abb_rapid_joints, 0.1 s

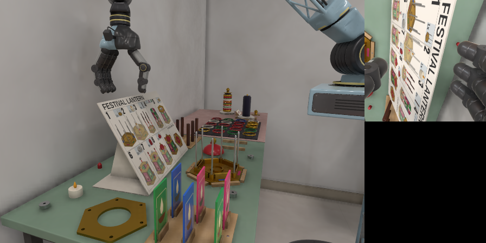R joints -31 42 14 75 -9 63 22, 666 514 308, -2 3 -100, 91 41 0, 89, tips 0 -63 176, 30 49 178, 0 49 178, -30 49 178. Torso joints 568. Camera 88 1027 357, 55 -81 -21, -82 -57 0
MoveAbsJ [-31.2,42.0,14.2,75.5,-8.6,63.2,21.8], vmax, fine, tool0;
g_MoveTo 88.6;
Set_thumb [0.0,-62.8,176.0];
Set_index [30.3,49.2,178.0];
Set_middle [0.0,49.2,178.0];
Set_ring [-30.3,49.2,178.0];
Set_torso [567.7];

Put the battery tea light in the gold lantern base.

MoveAbsJ [-37.2,47.9,10.6,64.6,-6.7,66.3,36.9], vmax, fine, tool0;
g_MoveTo 69.3;
Set_thumb [0.0,-51.8,176.0];
Set_index [30.3,38.2,178.0];
Set_middle [0.0,38.2,178.0];
Set_ring [-30.3,38.2,178.0];
